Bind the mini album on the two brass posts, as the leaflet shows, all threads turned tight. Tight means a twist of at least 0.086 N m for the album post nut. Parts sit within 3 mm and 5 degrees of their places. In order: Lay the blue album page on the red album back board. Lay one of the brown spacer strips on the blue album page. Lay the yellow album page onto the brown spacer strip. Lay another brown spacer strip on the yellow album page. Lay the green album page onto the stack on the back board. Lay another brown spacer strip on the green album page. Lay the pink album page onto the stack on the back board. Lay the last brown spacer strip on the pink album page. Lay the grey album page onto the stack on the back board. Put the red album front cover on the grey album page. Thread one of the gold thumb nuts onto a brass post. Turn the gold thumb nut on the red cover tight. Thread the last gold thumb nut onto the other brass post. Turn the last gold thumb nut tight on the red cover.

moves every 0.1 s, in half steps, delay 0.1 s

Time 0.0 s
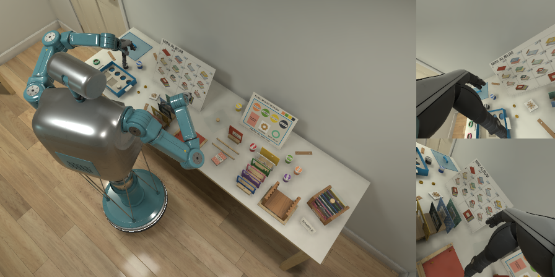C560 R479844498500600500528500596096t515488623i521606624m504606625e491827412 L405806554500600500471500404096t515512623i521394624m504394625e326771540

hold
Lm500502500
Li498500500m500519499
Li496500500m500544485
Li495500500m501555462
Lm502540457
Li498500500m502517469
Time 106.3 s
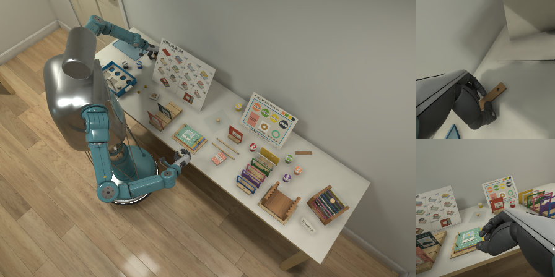C560 R473871443472557577594501533011t515534625i521560626m504560626e397830374 L420909647500600500408500462007t518470606i518439608m507456570e347814621

Li500504499m500500497
L500498500m500500497
L500488500
L501476502m500500497
L502466499
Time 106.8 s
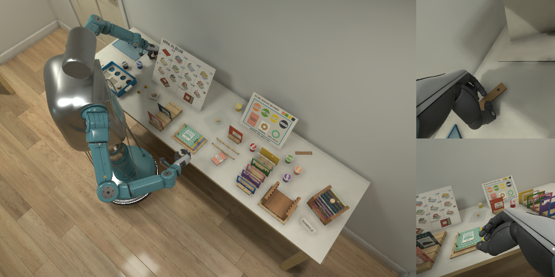C560 R473871443472557577594501533011t515534625i521560626m504560626e397830374 L420907647500600500408500462007t518469607i518438608m507456566e345812621

L502460499
L500442500500502500500
L500424500498504501500
L500406500498504501500
L499396498500506500500
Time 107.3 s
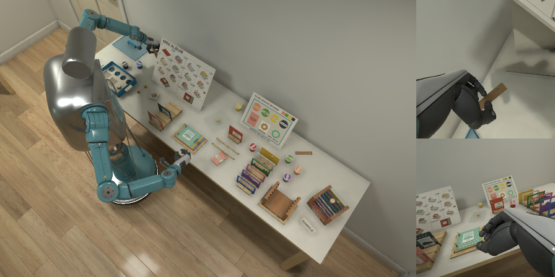C560 R473871443472557577594501533011t515534625i521560626m504560626e397830374 L420889647500600500407500464007t518469607i518438608m507456564e339803623

L500392496500506500500
L500394491498508501500
L494404469498512501500
L487420445500516500500
L482450420500518500500
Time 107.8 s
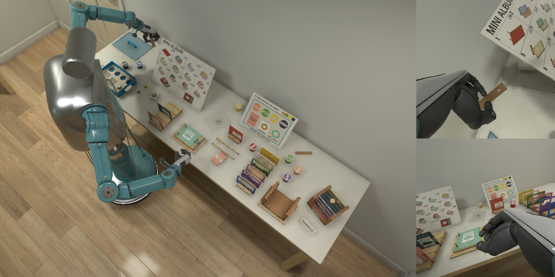C560 R473871443472557577594501533011t515534625i521560626m504560626e397830374 L419863641500600500404500473007t518469607i518438608m507456564e328791623

L480478403500520500500
L479494395497522499500
L478500393497522499500
L476502394498522501500
L478500393498524501500
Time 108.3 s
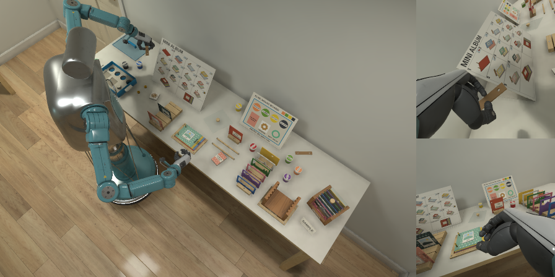C560 R473871443472557577594501533011t515534625i521560626m504560626e397830374 L413860614500600500400500492007t518469607i518438608m507456564e322787621

L481500394498526501500
L488502394500530500500
L497502401500534500500
L504500410498536501500
L511500422498538501500i501505497m500499500
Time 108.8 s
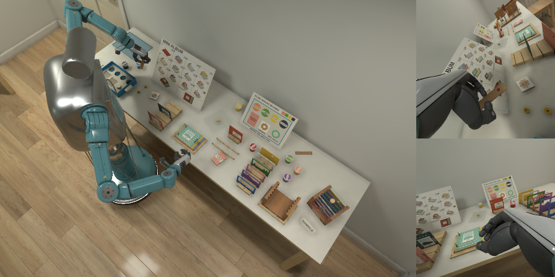C560 R473871443472557577594501533011t515534625i521560626m504560626e397830374 L411860587500600500402500520007t518469607i518438608m507456564e325789622

L513504430498538501500
L511522443500534500500
L509542456500530500500
L505550476500520500500e533524502
L501544493500510500500
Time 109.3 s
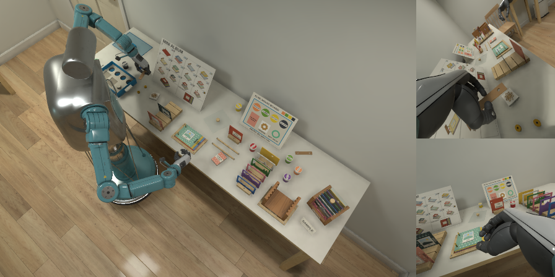C560 R473871443472557577594501533011t515534625i521560626m504560626e397830374 L413867573499600500412499547007t518469607i518439608m507455564e335798624

L501526502
hold
hold
hold
B500498503
B500491511
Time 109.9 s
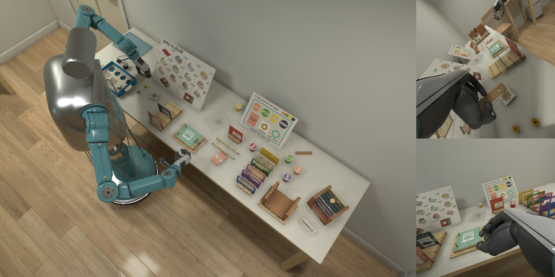C560 R473871443472557577594501533011t515534625i521560626m504560626e398830374 L414871574500600500412500548007t518469607i518439608m507455564e336799623

B501482523
B502473535
B503464546
B504457555
B505452562
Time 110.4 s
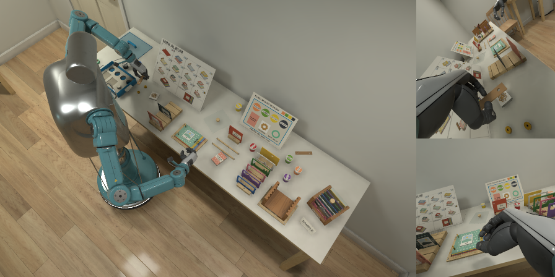C560 R483871445463557573589501545011t515534625i521560626m504560626e421830367 L408871568500600500407500537007t518469607i518439608m507455564e324799604

B505447568
B505444573
B506443575
B507443574
B506445571
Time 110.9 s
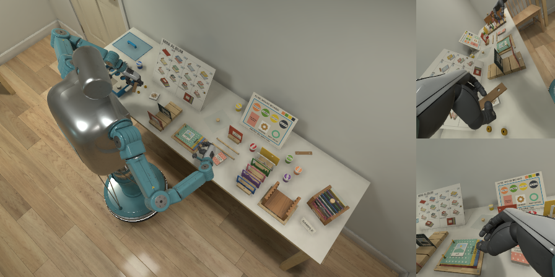C560 R506871455444557560574501568011t515534625i521560626m504560626e469830363 L400871552500600500400500510007t518469607i518439608m507455564e308799564

B505448567
B505453562
B504459554
B503466545
B502474534
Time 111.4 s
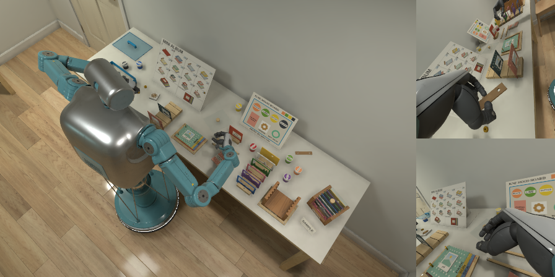C560 R523872469431557545555501583011t515534625i521560626m504560626e506830369 L397871538500600500401500486007t518469607i518439608m507455564e305799529

B501482523
B500492511
hold
hold
hold
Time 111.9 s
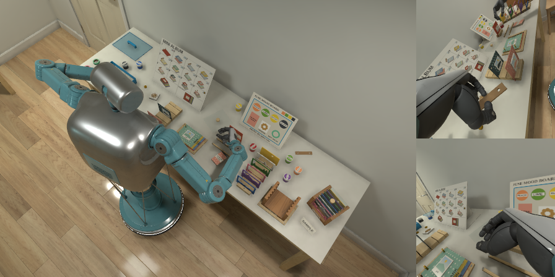C560 R526871473429557541550501586011t515534625i521560626m504560626e513830371 L396871534500600500402500480007t518469607i518439608m507455564e305799522

hold
hold
hold
L519500489500508500500
L544498477498516501500
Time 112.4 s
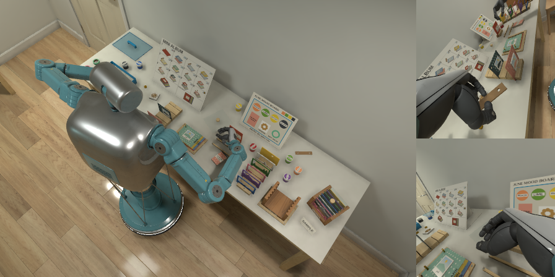C560 R526871473429557541550501586011t515534625i521560626m504560626e513830371 L397871534499600500402500481007t518469607i518439608m507455564e306800523

L571498467498524501500
L586498458498528501500t499498498
L594496451497532499500
L597496452497534499500
L597498452497534499500e605534544
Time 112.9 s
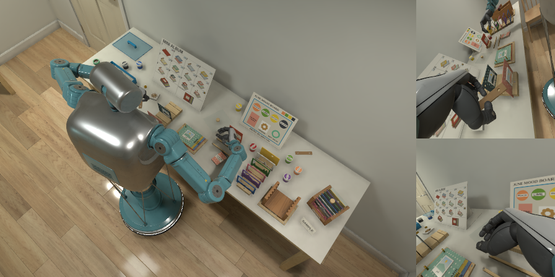C560 R526871473429557541550501586011t515534625i521560626m504560626e513830371 L417870524499600498400499505007t517469607i518439608m507455564e326812535

L597498452498532501500e611526538
L596496450498532501500e615522529
L596496450497530499500e617518519
L596498450496530500500
L597498452497530499500
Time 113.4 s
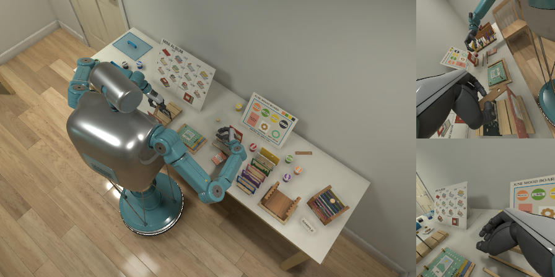C560 R526871473429557541550501586011t515534625i521560626m504560626e513830371 L443869511497600496406499534007t517469607i518439608m507455564e357817542

L597498452497530499500
L592500452497528499500
L582516458498526501500
L568534466500524500500
L546550476499516498500
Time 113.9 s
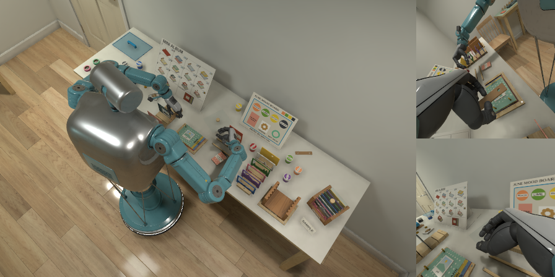C560 R526871473429557541550501586011t515534625i521560626m504560626e513830371 L467872499495600495419499558007t517469607i518438608m507455564e385820537

L524558486499510498500
L509558495499506498500
L502556499
L500554500500502500500
L500552500
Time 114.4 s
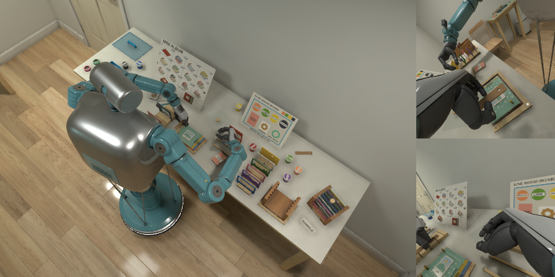C560 R526871473429557541550501586011t515534625i521560626m504560626e513830371 L472886496495600495423500564007t517469607i518438608m507455564e389828531

L500548500500502500500e505514485
L500542500
L500524500
L500508500
hold
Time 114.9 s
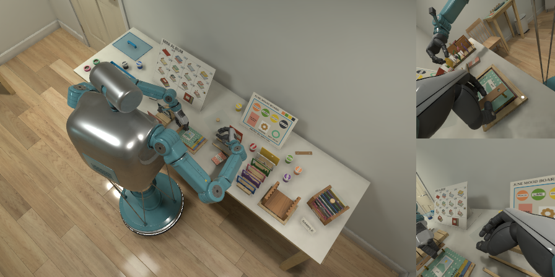C560 R526871473429557541550501586011t515534625i521560626m504560626e513830371 L472896496495600495424500565007t517469607i518438608m507455564e390831528

hold
L498508501499500498500
L498514501498498497500
L498512501
L501506502
L502508499
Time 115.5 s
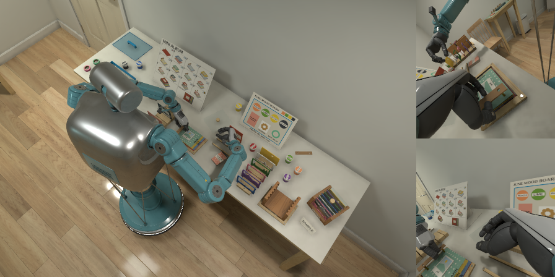C560 R526871473429557541550501586011t515534625i521560626m504560626e513830371 L472898496496600494423501564007t517469607i518438608m507455564e389832527

L502510499
L500512500
L500512500
L500508500
L500504500
